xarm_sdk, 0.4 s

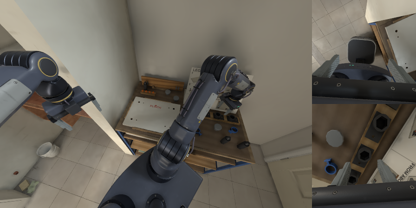R -30 -685 124, 0 0 -100, 87 -49 0, 60. L 377 -15 366, 0 0 -100, 0 -100 0, 110. Base. Head -46 52. Camera 23 -57 727, 42 -44 -79, -73 -69 0
right.set_servo_cartesian([-29.5, -684.5, 123.9, 179.9, 0.1, 60.7])
right.set_gripper_position(462)
left.set_servo_cartesian([376.9, -14.6, 366.0, -179.9, 0.1, 0.0])
left.set_gripper_position(850)
base.move(0.0, 0.0, 0.0)
head.move(-46.5, 52.1)

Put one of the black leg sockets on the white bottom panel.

right.set_servo_cartesian([-28.0, -686.5, 76.9, 180.1, 0.2, 59.9])
left.set_servo_cartesian([376.7, -15.1, 366.0, -180.0, 0.1, 0.0])
head.move(-46.4, 52.1)
